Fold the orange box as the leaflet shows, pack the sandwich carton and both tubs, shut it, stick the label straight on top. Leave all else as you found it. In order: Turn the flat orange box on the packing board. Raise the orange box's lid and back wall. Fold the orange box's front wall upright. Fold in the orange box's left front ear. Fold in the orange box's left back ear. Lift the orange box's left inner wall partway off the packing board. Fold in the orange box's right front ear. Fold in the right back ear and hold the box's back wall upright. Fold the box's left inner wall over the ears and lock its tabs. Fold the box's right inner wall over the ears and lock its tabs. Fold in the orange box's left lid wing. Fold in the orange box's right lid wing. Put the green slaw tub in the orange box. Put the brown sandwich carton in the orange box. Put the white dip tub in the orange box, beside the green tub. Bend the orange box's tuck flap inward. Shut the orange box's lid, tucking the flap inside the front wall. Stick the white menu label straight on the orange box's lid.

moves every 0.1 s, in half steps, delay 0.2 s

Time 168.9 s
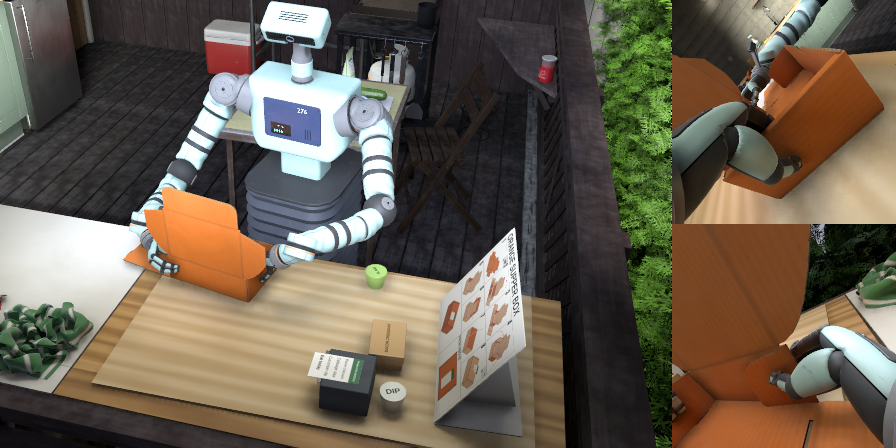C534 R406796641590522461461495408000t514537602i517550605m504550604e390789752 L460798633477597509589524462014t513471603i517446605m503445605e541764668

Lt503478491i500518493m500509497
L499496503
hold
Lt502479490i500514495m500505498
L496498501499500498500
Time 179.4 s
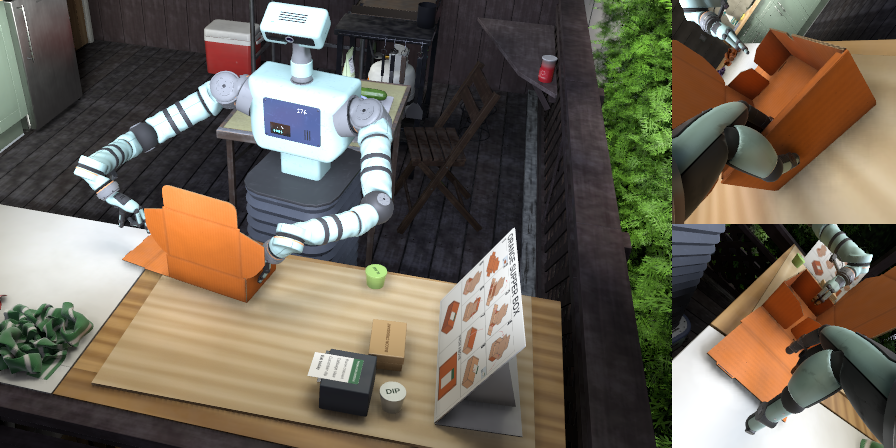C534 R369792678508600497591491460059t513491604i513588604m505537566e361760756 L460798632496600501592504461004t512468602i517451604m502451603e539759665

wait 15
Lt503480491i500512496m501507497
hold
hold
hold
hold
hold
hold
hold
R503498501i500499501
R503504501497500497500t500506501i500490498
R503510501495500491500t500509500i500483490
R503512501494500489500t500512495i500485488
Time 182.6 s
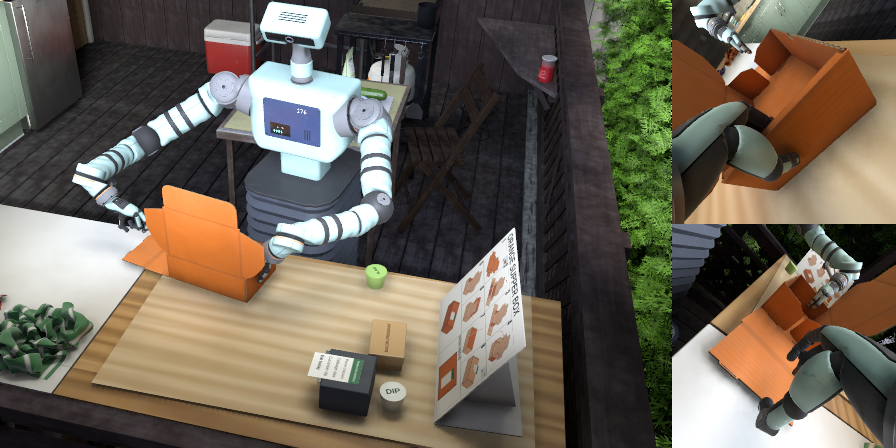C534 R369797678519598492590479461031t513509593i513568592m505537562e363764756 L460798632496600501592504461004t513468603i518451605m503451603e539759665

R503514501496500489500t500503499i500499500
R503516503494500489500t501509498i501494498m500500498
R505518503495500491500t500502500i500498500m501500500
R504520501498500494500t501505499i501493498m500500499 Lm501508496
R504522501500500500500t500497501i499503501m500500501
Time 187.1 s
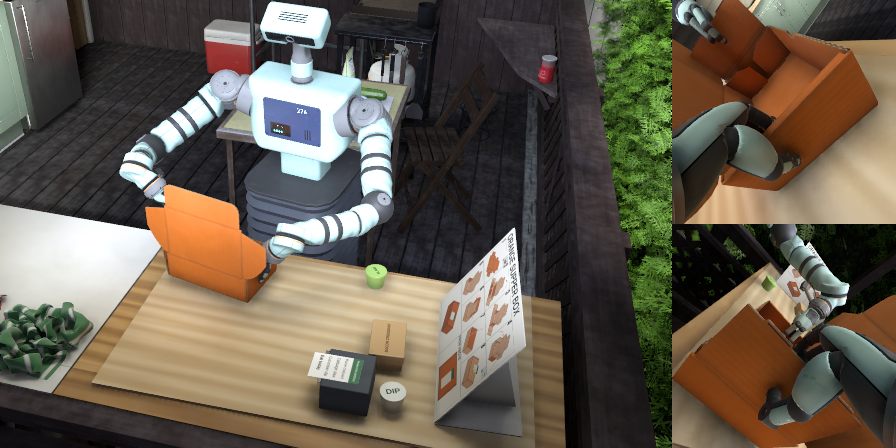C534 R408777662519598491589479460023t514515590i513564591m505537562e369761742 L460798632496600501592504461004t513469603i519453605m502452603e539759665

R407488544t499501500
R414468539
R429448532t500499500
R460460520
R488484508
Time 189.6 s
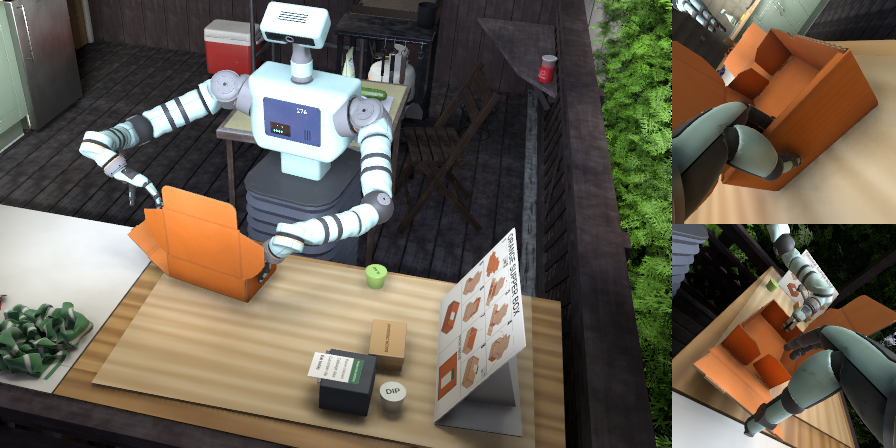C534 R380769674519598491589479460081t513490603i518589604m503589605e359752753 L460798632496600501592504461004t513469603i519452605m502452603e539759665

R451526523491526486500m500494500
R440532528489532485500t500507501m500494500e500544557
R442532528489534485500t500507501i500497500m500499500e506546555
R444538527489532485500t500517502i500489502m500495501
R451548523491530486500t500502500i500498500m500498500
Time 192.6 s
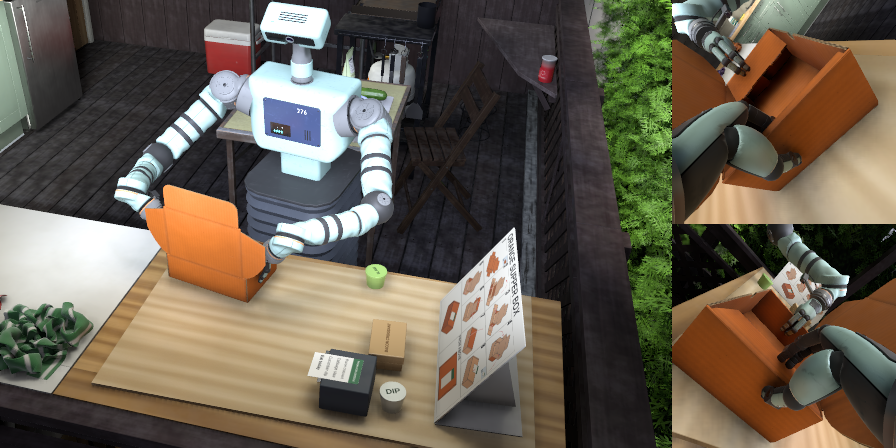C534 R408790657529595487587469462032t513521604i517565606m503567604e375769740 L460798632496600501592504461004t514469603i519452605m503452603e539759665

Rt500476500i501515500
Rt500490500i501510500m500504501
Rt500501500i500501500
Ri500497501
R499500503501500502500t500504500i500495500
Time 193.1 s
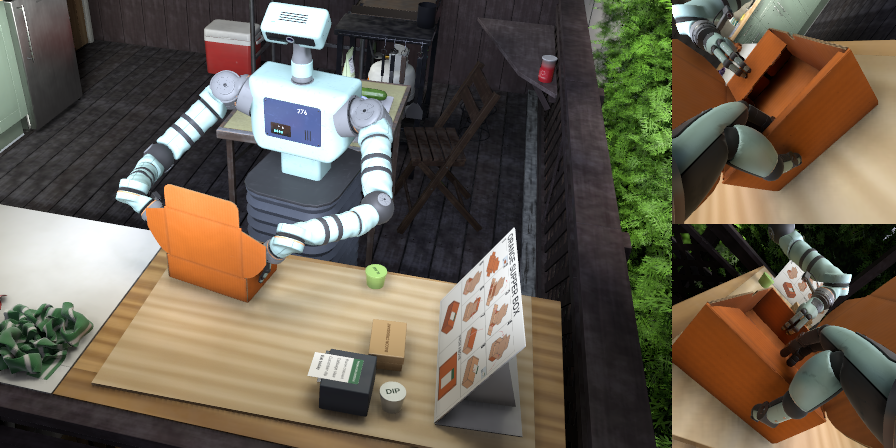C534 R408791657529595487587469462061t513502604i518577605m503574605e375769740 L460798632496600501592504461004t514469603i519453605m503452603e539759665

R501506502504500505500i500498500
R503512501506500511500t500508500i500495500m500497499
R503512501504500511500
R501510502503500509500t500507500i500495500m500496500
R499510503505500509500
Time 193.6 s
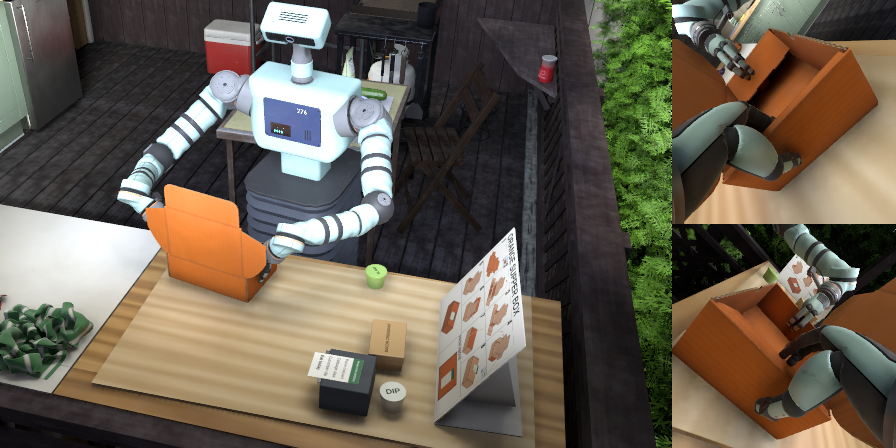C534 R408793657523597490589475461049t513510604i518572605m503573605e376768739 L460798632496600501592504461004t514469603i519453605m503452603e539759665

R498510501505500509500
R496508501504500511500
R497508503504500511500
R497508503504500511500t500505500i500494500m500495500
R497506503506500511500
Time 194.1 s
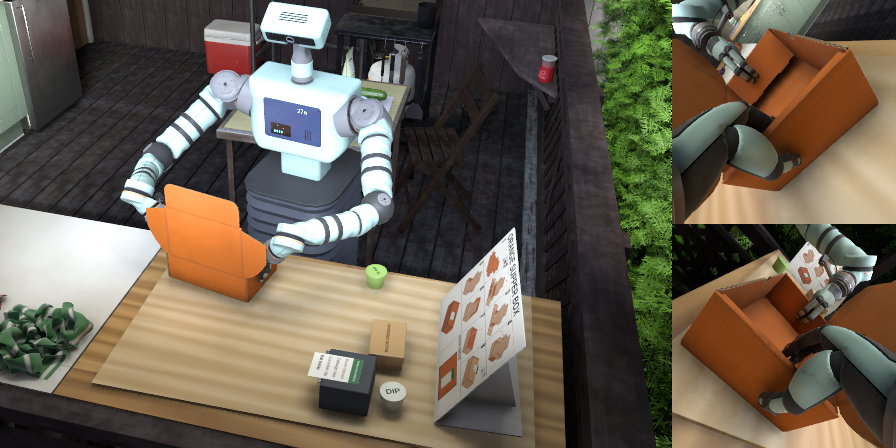C534 R408795657515599493590483460044t513514604i518570605m503570605e375767738 L460798632496600501592504461004t514469603i519453605m503452603e539759665

R497504503505500509500
R497502503502500506500t500504500i500495500m500496500
R497500503501500504500i500495500m500496500
R495502504501500504500t500504499i500495500m500496500
R492502503499500498500t500504499i500495499m500496499
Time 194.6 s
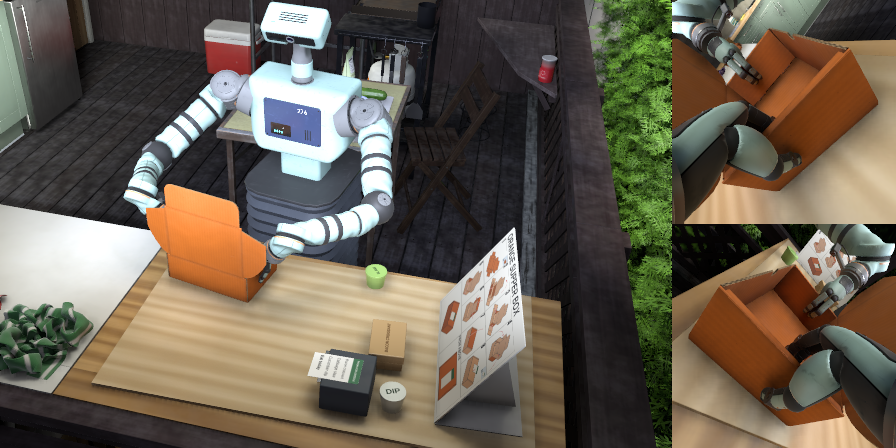C534 R407797657508600496591491460033t513519604i518565605m503565605e375766737 L460798632496600501592504461004t514469603i519453605m503452603e539759665

R492500501496500493500t500504499i500494499m500496499
R490500501495502491500t500504499i500494499m500496499
R490498501494502489500t500504499i500494499m500496499
R494494500494500487500t500504499i500494499m500496499
R496492501493500485500t500505499i500493499m500495499
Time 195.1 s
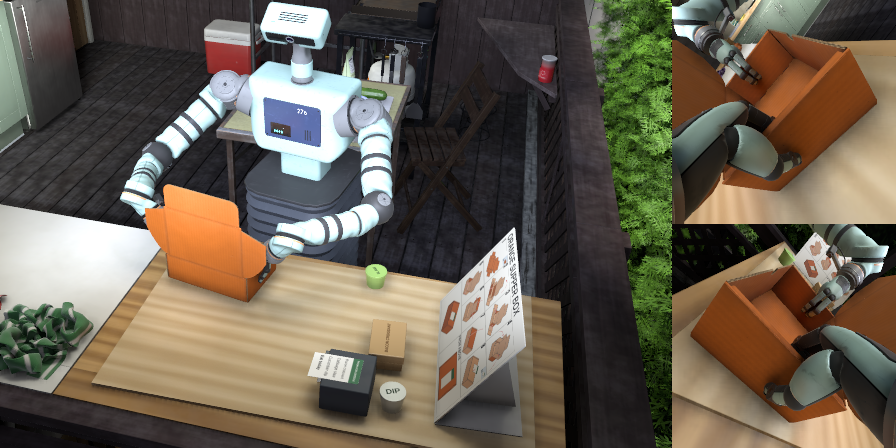C534 R405797657514599494590485460023t513525603i518561605m503561605e375767739 L459798633496600501592504461004t514468603i519452605m503452603e539759665

R497492503493500485500t500505499i499492499
R497492503494500487500t501506499i499492499m500495500
R497494503497500491500t501507498i499491498m500494499
R499496503499500496500t501508498i500490498m501493499
Rt501509497i500488497m501492498
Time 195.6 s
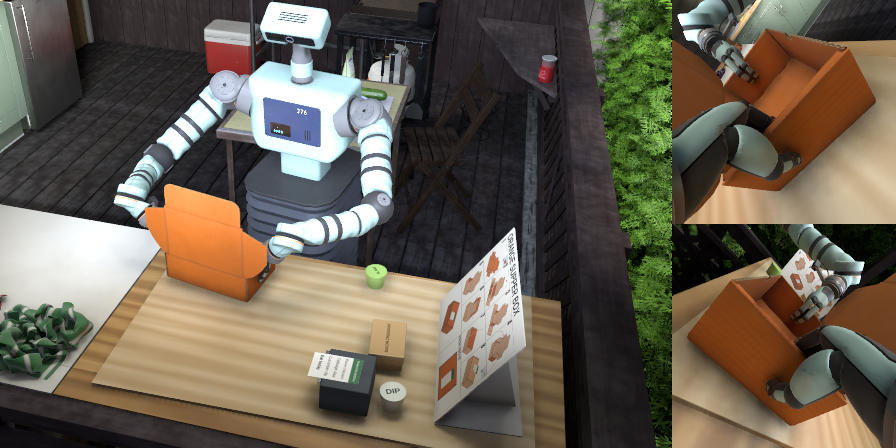C534 R405796657525596489588472461018t513528603i517559605m503559605e376770740 L459798633496600501592504461004t514468603i519452605m503452603e539759665

Rt501511497i500488497
Rt501512496i499487496m500492497
Rt501513495
R499494503499500498500t502514495i499486496m500491497
R499494503497500492500t502515495i500485496
R497492503494498487500t502516494i500484495
R497492503493498485500
R497492503493498485500t502517493i499483494m500490496
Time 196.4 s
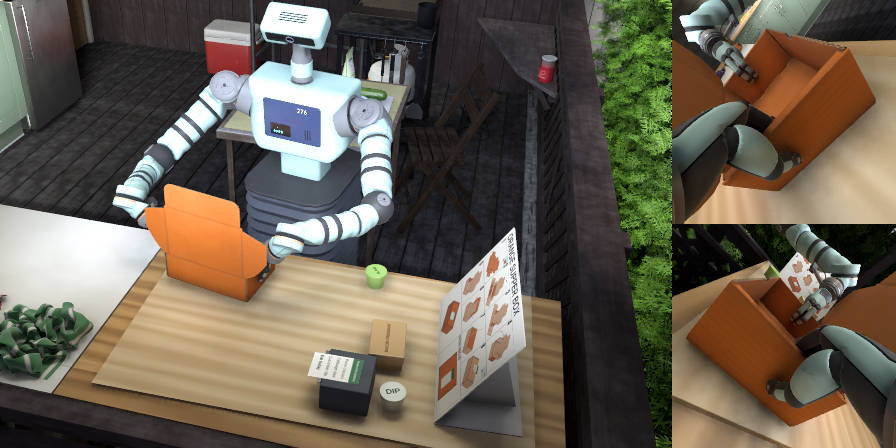C534 R405796657527595488587470461017t513529603i517558605m503558605e376770741 L459798633496600501592504461004t514468603i519452605m503452603e539759665

R497492503493498485500t502518493i499482494m500489496
R497492503494498487500
R499492503497500491500
hold
hold
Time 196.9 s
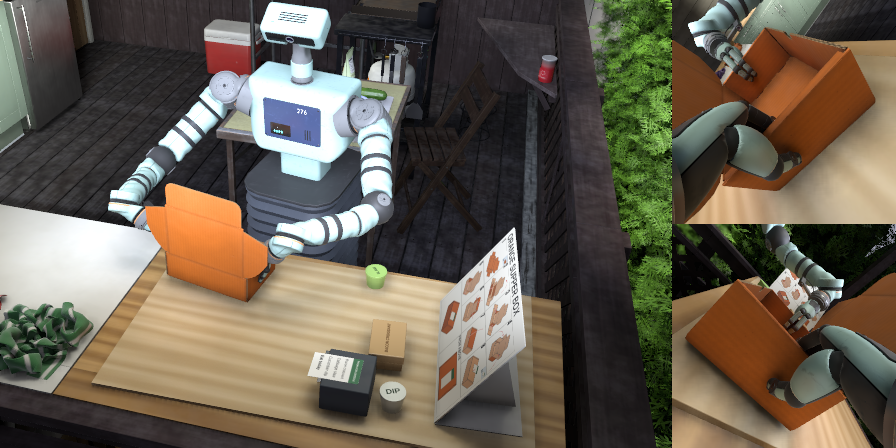C534 R405796657539591484584458465015t513530602i517558606m503558606e377772741 L459798633496600501592504461004t514468603i519452605m503452603e539759665

hold
hold
hold
hold
hold
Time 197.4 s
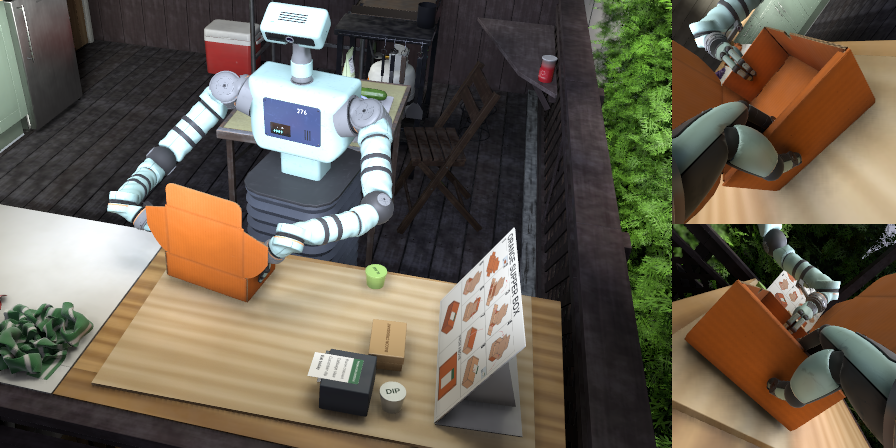C534 R405795657540590484583457465013t513530602i517556605m503556605e377772741 L459798633496600501592504461004t514468603i519452605m503452603e539759665

hold
Lt502476488i498513494
Rt501515494i500487495m501493496
R499498503t501506498i500494499m500497499
R501502502t500499500i500501500m500501500
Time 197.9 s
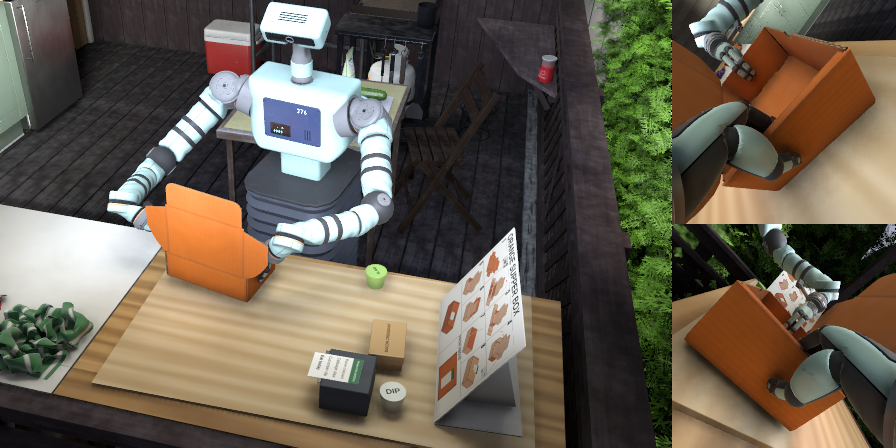C534 R405795657540590484583457465013t513530602i517556605m503556605e377772741 L459798633496600501592504461004t514468603i519452605m503452603e539759665

R502504499503500508500i500501500m500501500
R505504496506498519500t500498500i500502500m500502500
R507502496508498525500t500498500i500502500m500502500
R509502495511500526500
R509504495511500526500
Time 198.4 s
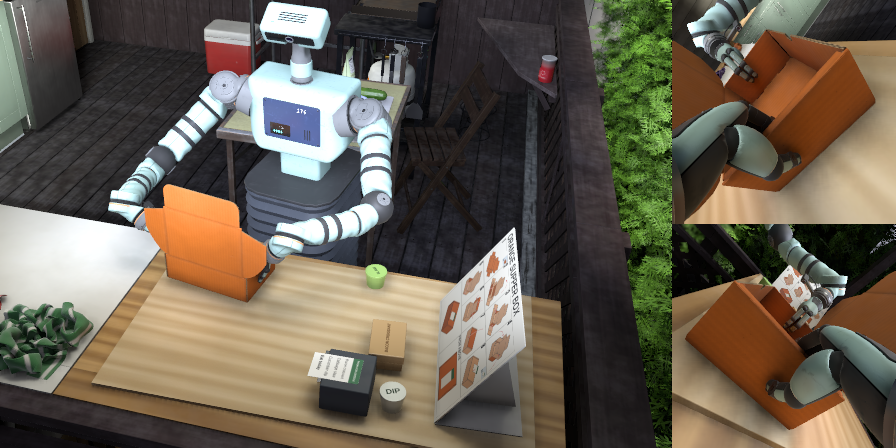C534 R405797657532594487587466465018t513527603i517558605m503558605e377770740 L459798633496600501592504461004t514468603i519452605m503452603e539759665

R509504495511498526500
R509506495511498528500
R508504493511500526500i500499500
R507502496506500517500t500503499
hold
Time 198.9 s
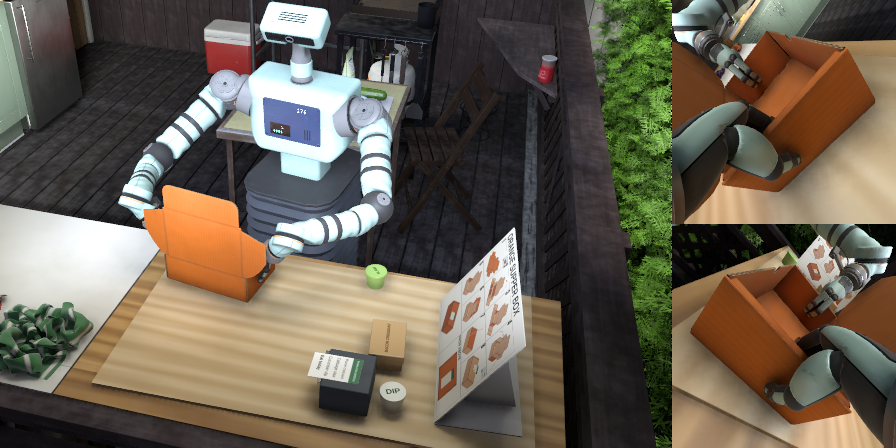C534 R406799656507600497593492463022t513524603i517559605m503559606e377764734 L459798633496600501592504461004t514468603i519452605m503452603e539759665

Rt499505499
R502498499500500500500
Rt499506499
hold
R503498501t499498501i500498500m501498500
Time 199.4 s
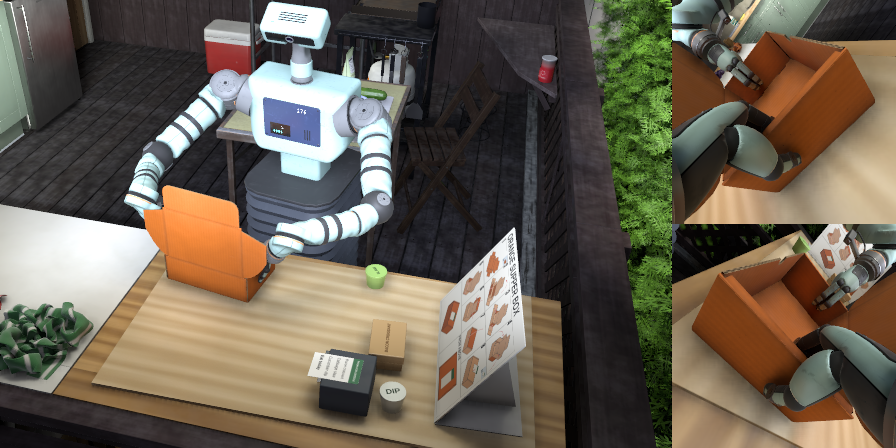C534 R406799655501600499593498463022t513524603i517558605m503559606e377764733 L459798633496600501592504461004t514468603i519452605m503452603e539759665

Rt500496501i500495500m501494500
R501498502499500498500i500494500
R497496503i500499500m500494500
R495496504499500496500t501509498i500494498m500497498
R495494504497500492500t502522493i500486494m500494496
R495494504496500487500t503531487i499479491m500490494
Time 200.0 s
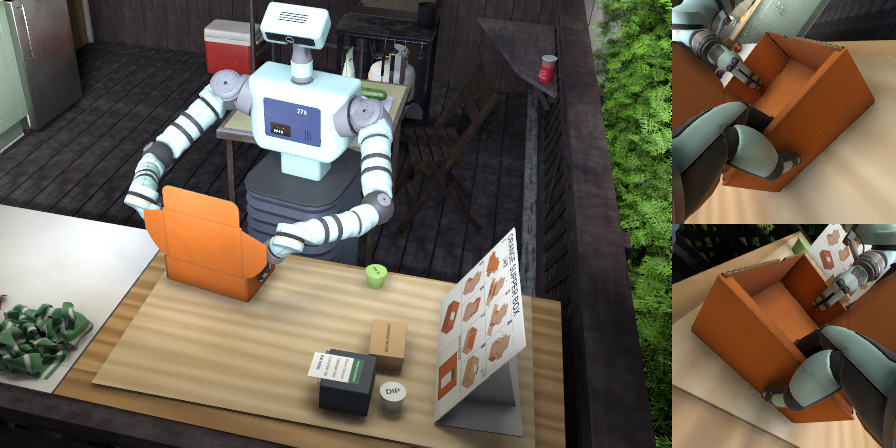C534 R406799655502600499593497463022t513521604i517555606m504555606e377764733 L460798633496600501592504461004t514468603i519452605m503452603e539759665

R495494504493500485500t503527488m500490495
R497494503493500485500t503526489i500480492m500490496
R499494503494500483500
R501494502494500483500t503523489i501483492m500493498
R501496502494500489500
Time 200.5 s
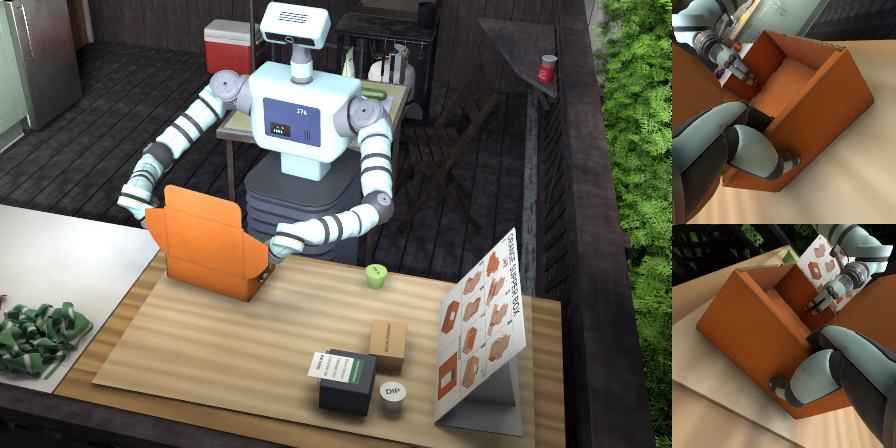C534 R404798655515599494592484464004t513532602i517548603m503549603e377766736 L460798632496600501592504461004t514468603i519452605m503452603e539759665

hold
hold
R504498501502500506500 Lt502479490i498511496m501508496
R504502501506500513500 Lt501491497i499505499m500504499
R506502500507500515500 Lt500501500i501500500m499500500
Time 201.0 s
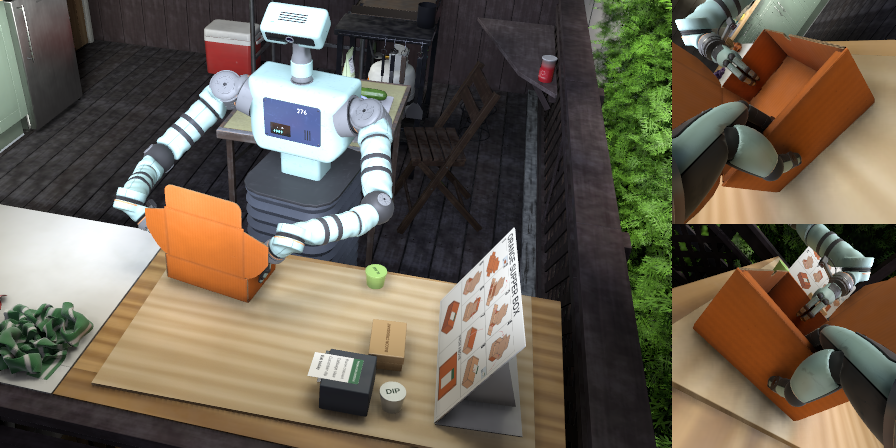C534 R404798656520598492591478464004t514532602i518548604m503549604e377767737 L460798632496600501592504461004t514468603i518452605m503452603e539759665

R506502500505500515500i498483492m501492496 Lt500501500i501499500m500499500
R504504501505500515500 Lt500501500i501498500m500498500
R504502501505500515500 Lt500501500i500497500m500497500
R503502503505500509500 Lt500504500i500495500m500495500
R503502503 L501490502t500509500i500493500m500492501
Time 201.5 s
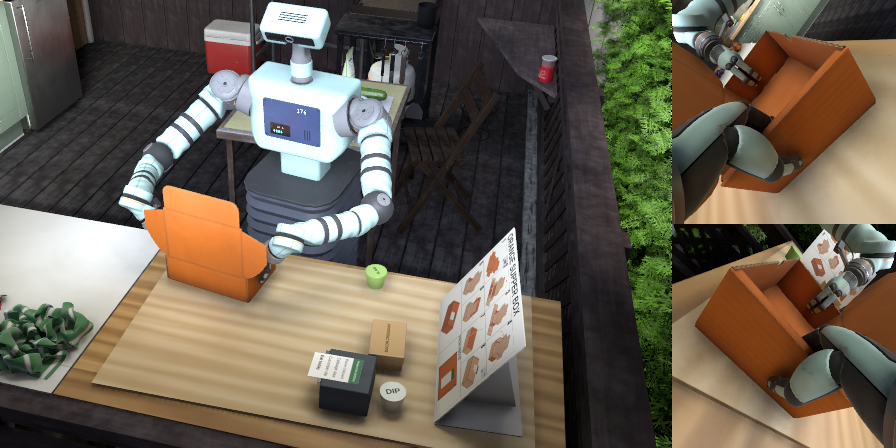C534 R404800655506600497593493463003t515532602i522547604m504548603e377765735 L460799632496600501592504461009t514471604i519450605m503450603e539759665

L501452502i499493500
R501502504 L499414504500498500500t499505501m501496502
L496406512500488500500
L488420521502476499500m500499501
L482448529502466499500
